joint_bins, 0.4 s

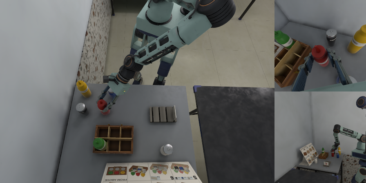R joints -49 64 -51 125 -15 -26 -106, 579 -64 114, 63 -32 -71, -45 -89 1, 49. Torso joints 408. Base. Camera 759 194 872, -39 -16 -91, -43 90 3

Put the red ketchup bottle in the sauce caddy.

125 115 124 131 121 135 127 76 128 128 128 128
